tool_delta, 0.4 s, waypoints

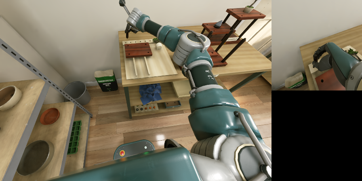R -59 367 728, -55 75 37, 56 0 83, 12, tips 15 33 123, 24 59 125, 6 61 125, -10 40 58, -21 40 52. Base. Camera 1303, 0 85 52, 100 0 0

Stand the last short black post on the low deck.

R497511397502500498488t501507498i499497499m500497499r500502498l500501499 B500499500
